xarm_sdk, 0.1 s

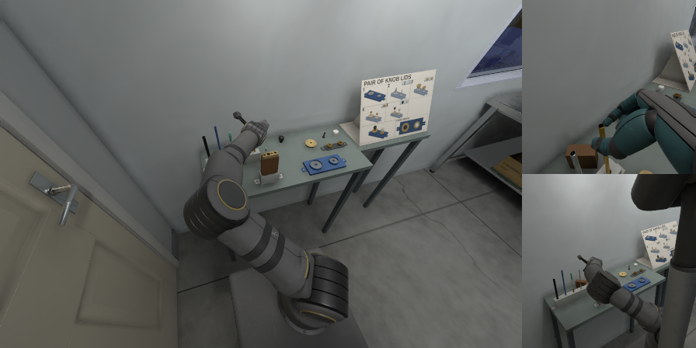R 644 -14 957, 67 28 -69, 38 -92 0, 11, tips 13 23 104, 13 56 105, 5 36 63. Camera 14 138 1449, 62 -18 -77, -28 -96 0
arm.set_servo_cartesian([643.8, -13.7, 956.5, 179.9, -46.6, 22.6])
arm.set_gripper_position(118)
arm.move_thumb(13.0, 22.6, 104.4)
arm.move_index(13.1, 56.2, 105.2)
arm.move_middle(4.6, 36.4, 62.9)

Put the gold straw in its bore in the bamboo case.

arm.set_servo_cartesian([644.0, -13.9, 956.4, 180.0, -46.7, 22.4])
arm.set_gripper_position(107)
arm.move_thumb(12.9, 25.0, 104.4)
arm.move_index(13.0, 54.3, 105.2)
arm.move_middle(4.5, 36.5, 62.8)
